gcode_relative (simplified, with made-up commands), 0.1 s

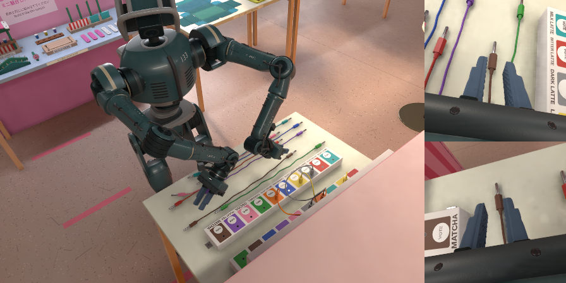R 415 -129 82, 10 -78 -62, -99 -6 -9, 22. L 399 312 73, -1 78 -62, 100 2 0, 22. Base. Camera 1120 -458 1119, -63 37 -68, 58 81 -9

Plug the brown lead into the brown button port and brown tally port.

T1 G91 G1 X1.6 Y-9.3 Z-11.1 A0.0 B0.0 C-0.4 S22.3
T2 G91 G1 X0.7 Y8.6 Z-11.0 A0.0 B0.0 C0.6 S22.3
